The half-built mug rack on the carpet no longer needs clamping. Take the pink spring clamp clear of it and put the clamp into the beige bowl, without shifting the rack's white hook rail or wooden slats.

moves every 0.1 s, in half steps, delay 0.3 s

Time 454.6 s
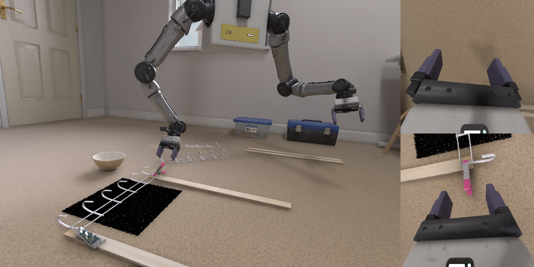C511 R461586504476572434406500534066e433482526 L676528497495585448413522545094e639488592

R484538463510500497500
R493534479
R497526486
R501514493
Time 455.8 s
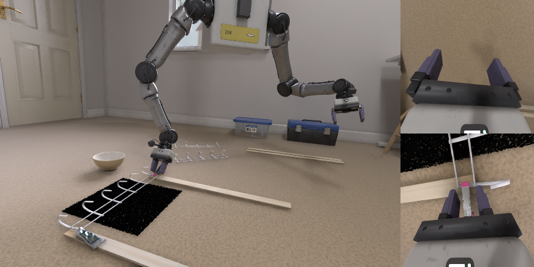C511 R455599488480581445406500534036e437484516 L676528496495585448413522545094e639488592

hold
R499502498500500500494
hold
R499500498500500500494
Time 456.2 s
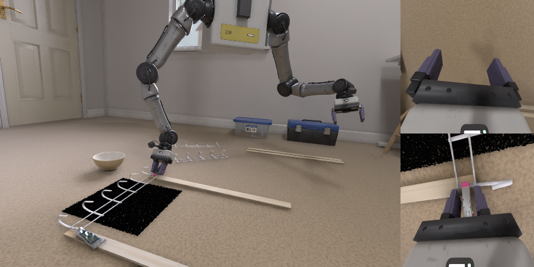C511 R455599488480581445406500534030e438485516 L676528496495585448413522545094e639488592

hold
R499500498498500501494
hold
hold
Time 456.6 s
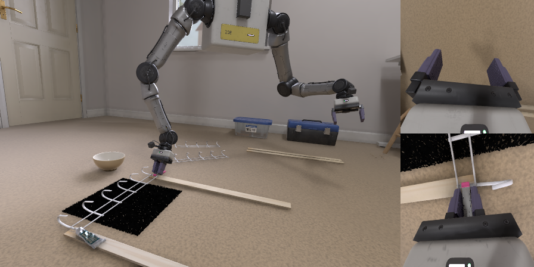C511 R455599487481581445406500534018e438484516 L676528496495585448413522545094e639488592

R500500500500500500495
R500500500500500500495
R500500500500500500504
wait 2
R501502502497500502500
R501506502490500503500
R500508504487500505500
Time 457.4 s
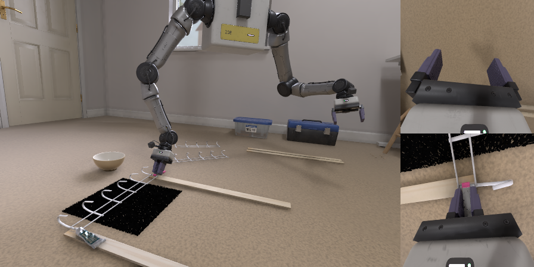C511 R455599487480581445406500534015e438485516 L676528496495585448413522545094e639488592

R502510503482500505500
R505512504479500507500
R507512505477500508500
R513514502482508508500
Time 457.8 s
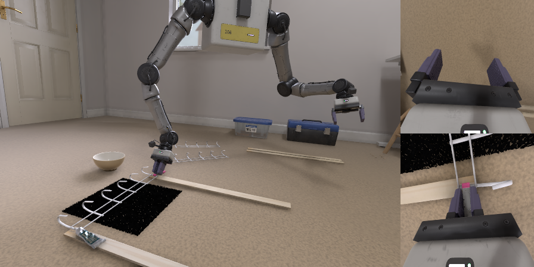C511 R455599487478577440406500534015e440486518 L676528496495585448413522545094e639488592

R518514499489518504500
R520514495494528501500
R525514491496538500500
R528514489494542501500
